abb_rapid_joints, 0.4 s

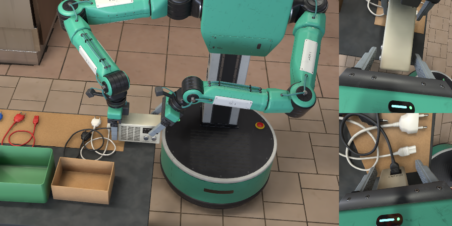R joints 71 78 -80 113 82 -85 -55, 483 -445 37, 0 -2 -100, -100 -2 0, 88. L joints 71 -7 -80 82 72 -62 -4, 489 -311 76, 0 -59 -80, -100 0 0, 84. Torso joints 501. Camera 1737 -258 1336, -72 0 -69, -5 100 5
T_ROB_R: MoveAbsJ [71.1,77.7,-80.0,113.4,81.9,-84.6,-55.1], vmax, fine, tool0;
T_ROB_R: g_MoveTo 88.1;
T_ROB_L: MoveAbsJ [71.0,-7.2,-80.4,82.5,71.6,-62.3,-3.7], vmax, fine, tool0;
T_ROB_L: g_MoveTo 83.9;
Set_torso [501.2];

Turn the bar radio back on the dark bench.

T_ROB_R: MoveAbsJ [71.9,77.6,-79.2,113.5,82.4,-85.6,-55.1], vmax, fine, tool0;
T_ROB_R: g_MoveTo 84.1;
T_ROB_L: MoveAbsJ [72.7,-4.2,-78.4,87.0,73.0,-64.8,-2.3], vmax, fine, tool0;
